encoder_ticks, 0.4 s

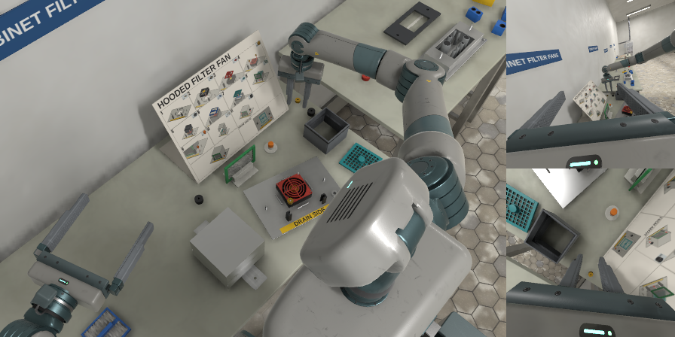R joints 49 58 -54 76 -109 85 -105, 603 -547 106, -1 2 -100, 89 45 0, 40. L joints 14 45 3 137 -79 53 -28, 478 153 478, 37 -93 -7, -93 -36 -9, 128. Torso joints 924. Camera 16 247 1273, 37 -37 -85, -72 -70 -1
2600,2710,1438,2913,810,3015,854,40,2210,2560,2079,3609,1144,2649,1730,128,924

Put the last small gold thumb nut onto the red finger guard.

2671,2587,1416,2550,783,2938,570,40,2209,2560,2080,3610,1145,2649,1729,128,924
